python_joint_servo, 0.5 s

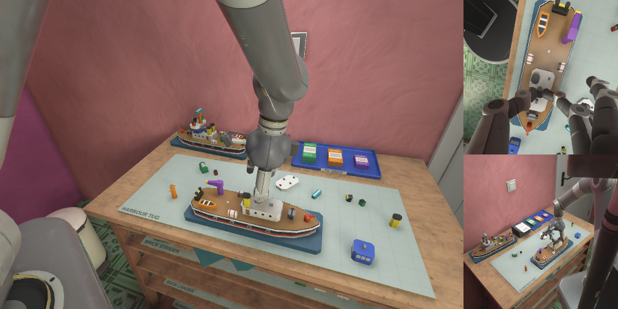R joints 23 29 27 112 -24 54 -44, 533 24 112, -9 10 -99, 79 62 0, 6, tips 0 -17 174, 30 95 176, 0 12 177, -30 94 176. Torso joints 702. Base. Camera 191 -269 505, 56 64 -53, 73 -68 -5
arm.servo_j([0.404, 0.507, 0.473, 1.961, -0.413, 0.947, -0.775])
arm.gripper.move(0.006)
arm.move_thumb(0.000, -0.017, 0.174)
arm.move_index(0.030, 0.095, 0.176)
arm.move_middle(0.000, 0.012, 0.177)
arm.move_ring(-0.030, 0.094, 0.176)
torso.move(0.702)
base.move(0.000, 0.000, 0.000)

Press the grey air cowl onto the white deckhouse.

arm.servo_j([0.390, 0.508, 0.450, 1.974, -0.382, 0.911, -0.679])
arm.gripper.move(0.000)
arm.move_thumb(0.000, 0.010, 0.160)
arm.move_index(0.030, 0.096, 0.176)
arm.move_middle(0.000, -0.029, 0.150)
arm.move_ring(-0.030, 0.095, 0.176)
